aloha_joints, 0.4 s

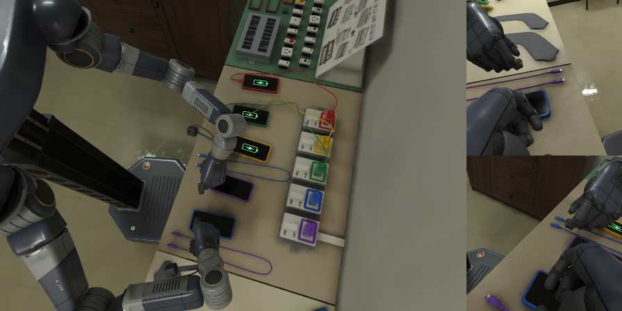R joints 57 56 -77 76 98 -103 -61, 383 -227 91, -44 1 -90, 0 100 1, 10, tips 17 29 106, 17 65 107, 6 44 74, -10 40 66, -22 39 60. L joints 16 46 -61 76 82 -88 -34, 383 -42 89, -43 0 -90, -1 100 0, 17, tips 17 -24 107, 17 -70 108, 6 -44 74, -10 -40 66, -21 -39 59. Torso joints 578. Base. Camera 544 -267 920, -7 36 -93, 100 9 -4
[0.276, 0.808, -1.061, 1.323, 1.431, -1.528, -0.598, 0.18, 0.017, -0.024, 0.107, 0.017, -0.070, 0.108, 0.006, -0.044, 0.074, -0.010, -0.040, 0.066, -0.021, -0.039, 0.059, 0.997, 0.977, -1.340, 1.320, 1.703, -1.800, -1.071, 0.11, 0.017, 0.029, 0.106, 0.017, 0.065, 0.107, 0.006, 0.044, 0.074, -0.010, 0.040, 0.066, -0.022, 0.039, 0.060, 0.578, 0.000, 0.000, 0.000]

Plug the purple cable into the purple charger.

[0.278, 0.807, -1.060, 1.323, 1.431, -1.529, -0.601, 0.18, 0.017, -0.024, 0.107, 0.017, -0.069, 0.108, 0.006, -0.044, 0.075, -0.010, -0.040, 0.067, -0.021, -0.039, 0.060, 0.995, 0.977, -1.340, 1.320, 1.703, -1.799, -1.069, 0.11, 0.017, 0.029, 0.106, 0.017, 0.065, 0.107, 0.006, 0.044, 0.074, -0.010, 0.041, 0.066, -0.021, 0.039, 0.059, 0.578, 0.001, 0.001, -0.169]
